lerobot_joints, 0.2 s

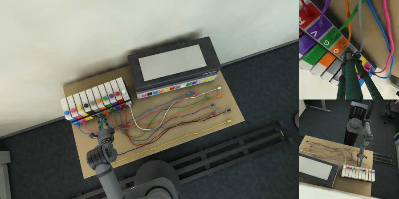R joints -83 76 73 114 28 -85 115, 632 208 71, 90 5 -44, -44 -3 -90, 27. Torso joints 807. Base. Camera 316 -45 1303, 26 -8 -96, -32 -95 -1
{"j1.pos": -83.2, "j2.pos": 76.1, "j3.pos": 72.8, "j4.pos": 114.5, "j5.pos": 28.0, "j6.pos": -84.5, "j7.pos": 114.7, "grip.pos": 21, "t1.pos": 806.6, "forward.pos": 0.0, "left.pos": 0.0, "turn_left.pos": 0.0}

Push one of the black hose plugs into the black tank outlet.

{"j1.pos": -83.3, "j2.pos": 76.3, "j3.pos": 72.8, "j4.pos": 114.6, "j5.pos": 28.0, "j6.pos": -84.7, "j7.pos": 114.8, "grip.pos": 23, "t1.pos": 806.6, "forward.pos": 0.0, "left.pos": 0.1, "turn_left.pos": 0.0}
